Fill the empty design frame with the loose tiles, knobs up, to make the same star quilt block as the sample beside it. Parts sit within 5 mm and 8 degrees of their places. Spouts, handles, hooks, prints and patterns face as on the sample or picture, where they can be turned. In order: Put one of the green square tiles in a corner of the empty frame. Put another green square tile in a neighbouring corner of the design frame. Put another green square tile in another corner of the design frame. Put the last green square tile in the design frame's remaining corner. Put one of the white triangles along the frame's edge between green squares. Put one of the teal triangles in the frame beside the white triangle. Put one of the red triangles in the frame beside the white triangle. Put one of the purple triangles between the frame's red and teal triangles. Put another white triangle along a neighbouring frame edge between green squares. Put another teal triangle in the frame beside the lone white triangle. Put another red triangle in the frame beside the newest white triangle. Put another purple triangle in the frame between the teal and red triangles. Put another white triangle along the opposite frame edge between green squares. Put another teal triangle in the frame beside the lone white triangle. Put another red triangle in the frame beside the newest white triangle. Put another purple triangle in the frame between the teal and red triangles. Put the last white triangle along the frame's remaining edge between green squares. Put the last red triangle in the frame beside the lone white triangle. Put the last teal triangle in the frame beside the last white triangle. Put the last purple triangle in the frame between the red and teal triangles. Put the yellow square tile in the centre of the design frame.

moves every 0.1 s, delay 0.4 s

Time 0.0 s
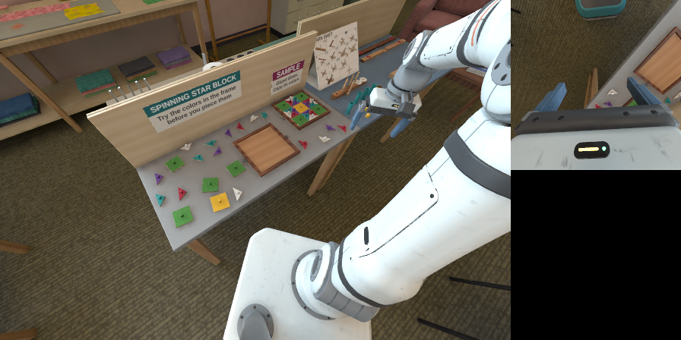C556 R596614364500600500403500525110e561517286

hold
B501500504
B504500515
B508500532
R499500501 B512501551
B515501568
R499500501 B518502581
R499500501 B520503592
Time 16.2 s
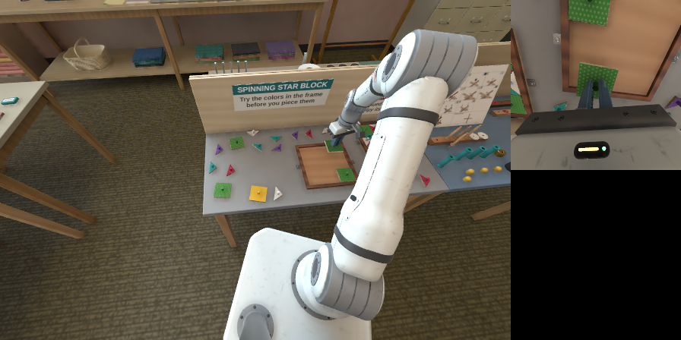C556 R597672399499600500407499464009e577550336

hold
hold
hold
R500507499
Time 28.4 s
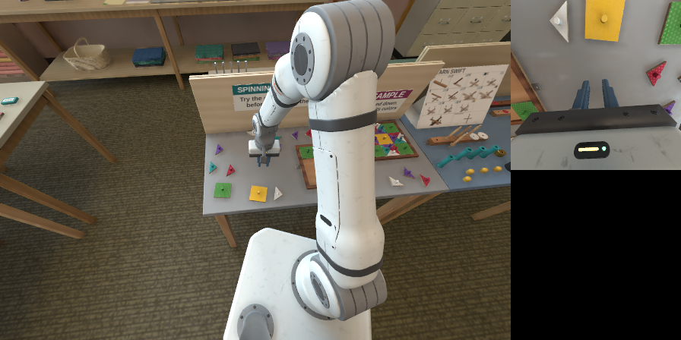C556 R508669367500600500400500497022e527533318

R453506476
R459511479
R472516486
R487520494
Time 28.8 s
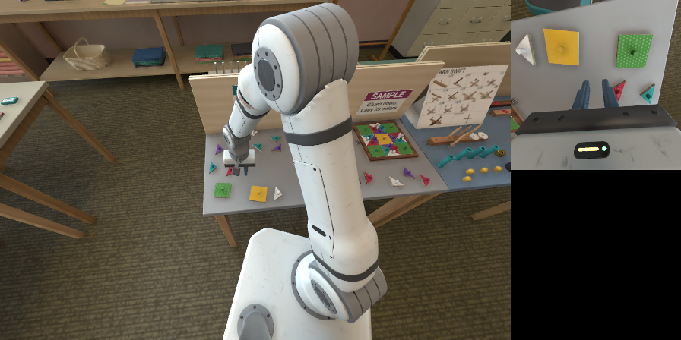C556 R486670355500600500400500497022e515534312

R497515499
hold
R500501500501500500500
hold
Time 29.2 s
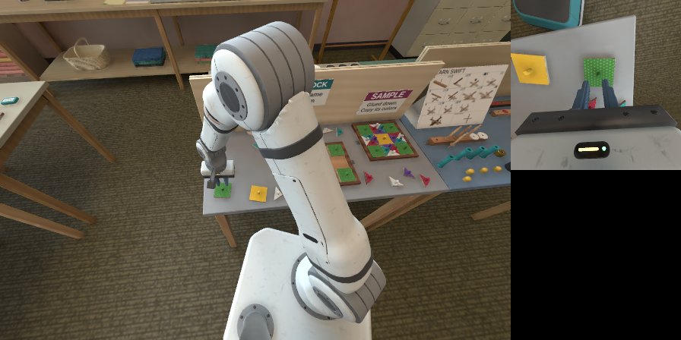C556 R471675348500600500400500497022e506539312

R500500500
R501500500
R501505500
R500513500
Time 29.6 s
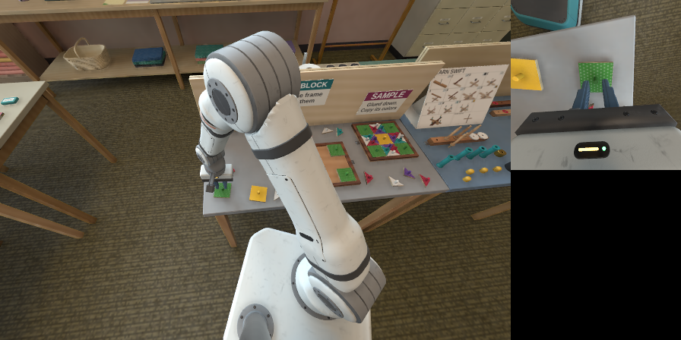C556 R471678348500600500400500497022e505540312

R500515500
R500512500
R500506500
R500502500
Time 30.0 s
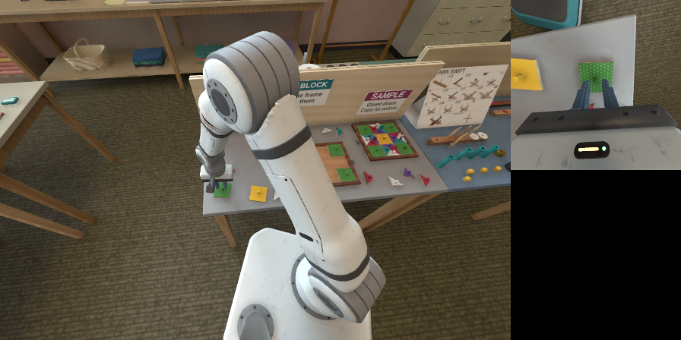C556 R471679348500600500400500497022e504541314

hold
hold
R500500500500500500478
hold
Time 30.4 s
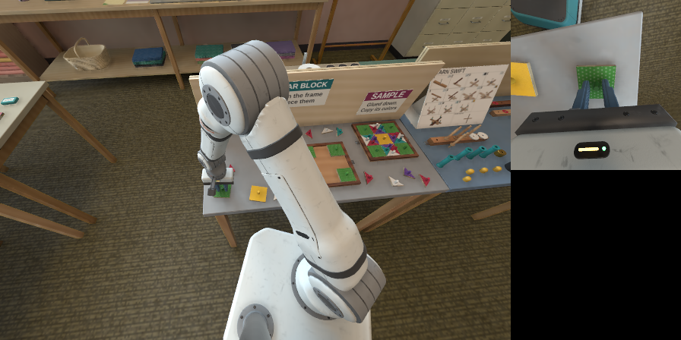C556 R471684348500600500400500497022e502543315

hold
hold
hold
hold
R500498500
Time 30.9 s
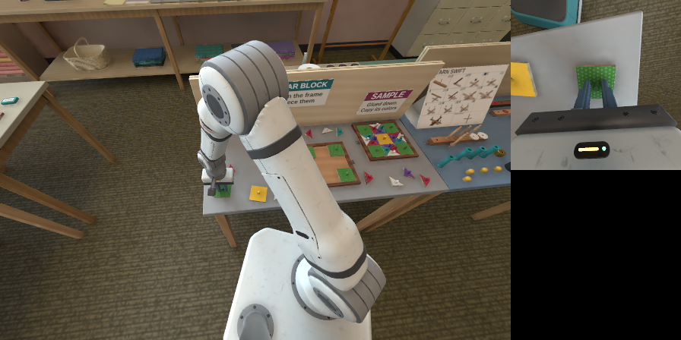C556 R471684347500600500400500497010e502543315

R500488500
R502475500
R515468502500499500500
R532470505500498500500
R545479507500498500500
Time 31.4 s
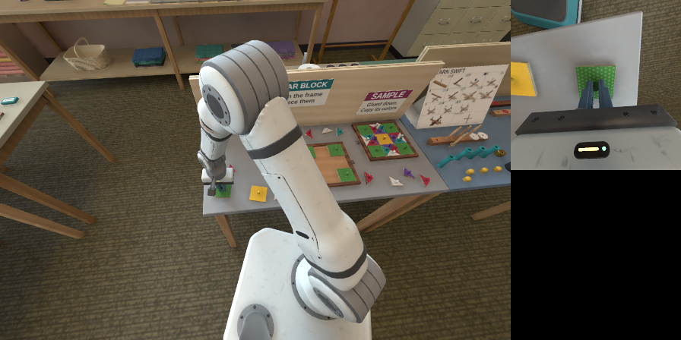C556 R471682347500600500400500497009e503542314

R552489508500498500500
R554496508500498500500
R555499508500498499500
R556500508500498499500
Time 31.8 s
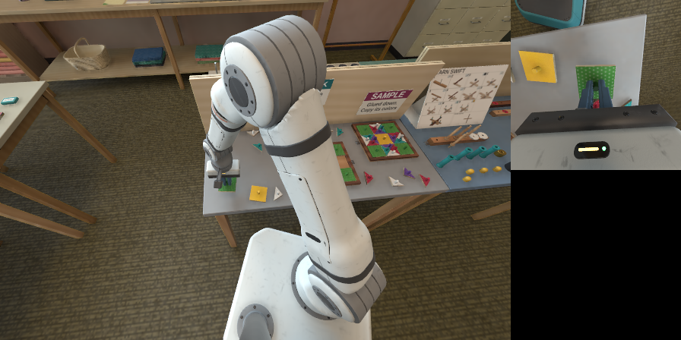C556 R482670349499600500400499494009e514533310

R555500508500497499500
R555500508
R555500509500498499500
R555500509500497499500
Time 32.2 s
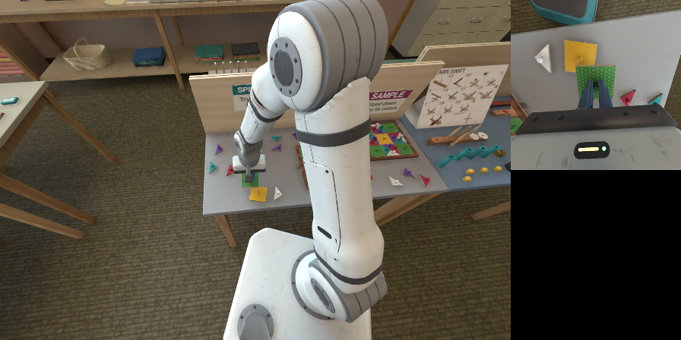C556 R506669353499600500400499491009e527530312

R555500508
R555500508500498500500
R556500509500498500500
R556501509501497499500
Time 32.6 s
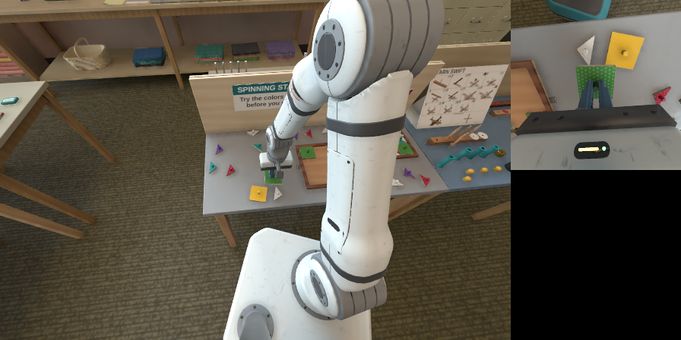C556 R529669357499600500401499488009e539528314

R555503509
R550507508500498499500
R543513507500498499500
R528519505500498499500
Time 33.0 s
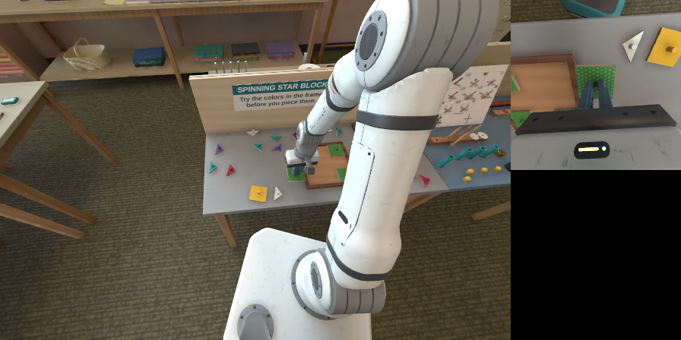C556 R552670360499600500401499484009e552529316

R513521503
R503515501
hold
hold
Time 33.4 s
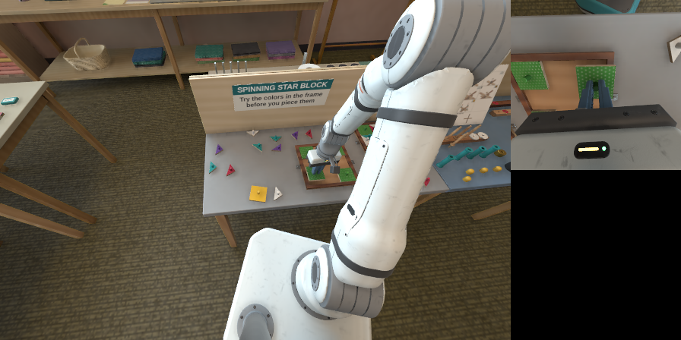C556 R570675363500600501402500482009e562533321

hold
R499505500
R499509500
R498510498499500500500
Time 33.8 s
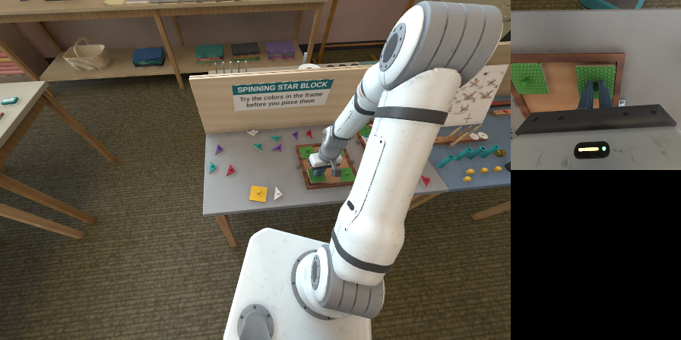C556 R571678363500600501402500481009e563535324

R498507497
R498503497
hold
hold
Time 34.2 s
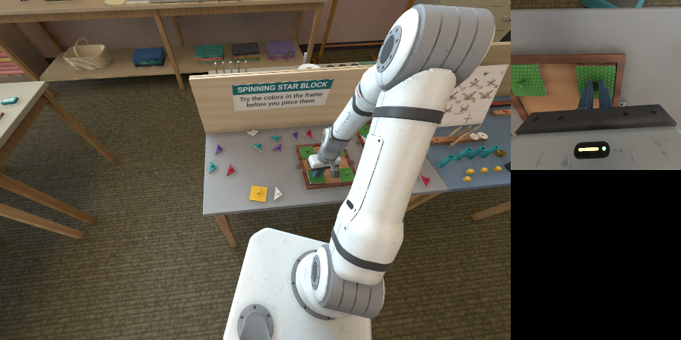C556 R570681363500600500402500481009e564537326

R500500499500500500513
hold
hold
hold
R500498500
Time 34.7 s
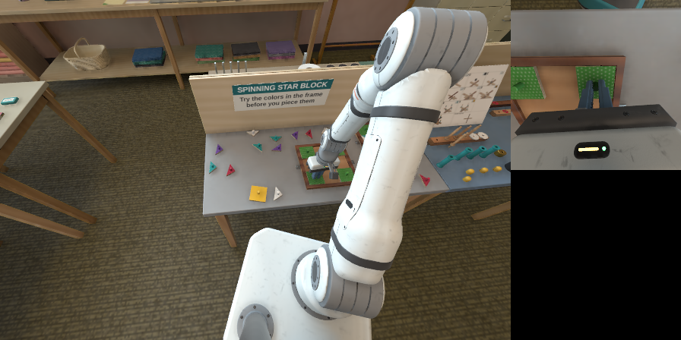C556 R570682362500600500402500481009e563538327

R499486500
R497473503
R485470514503501501500
R472475527505501501500
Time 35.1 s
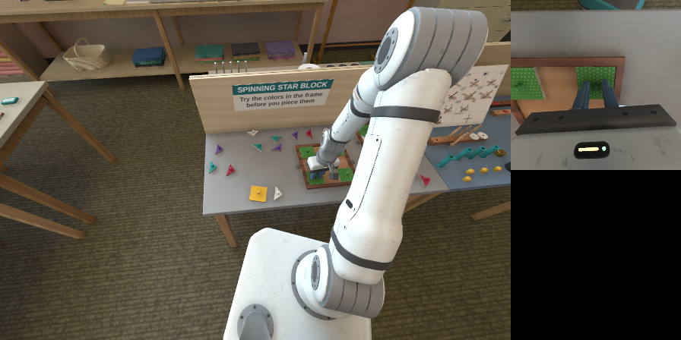C556 R570682362500600500402500481022e564537327

R463485536506501501500
R459493539506501501500
R458498540507501502500
R459499540507501502500
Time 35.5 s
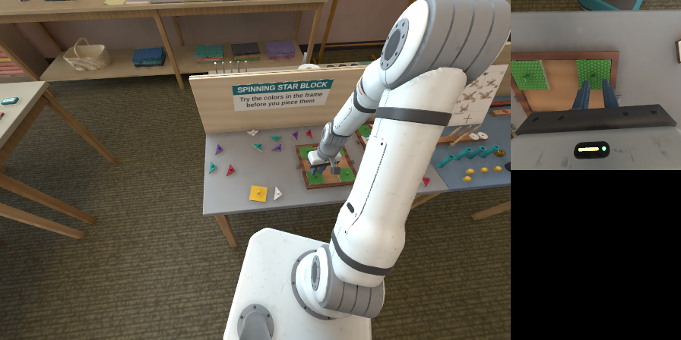C556 R566672366500600503402500482022e559532320

R459499540507501501500
R459500540507501501500
R458500540507501502500
R459500539507501502500
